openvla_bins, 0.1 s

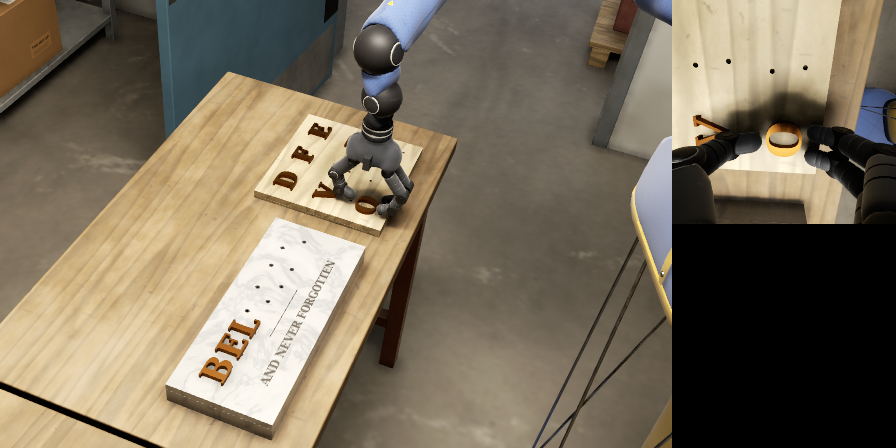R 64 -45 1760, -8 72 69, 93 30 -21, 51, tips 0 -38 161, 15 36 162, -15 36 162. Base. Camera 1182, 8 -72 -69

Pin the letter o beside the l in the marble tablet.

128 129 129 128 128 128 86 128 128 128 128 128 128 128 128 128 128 128 128
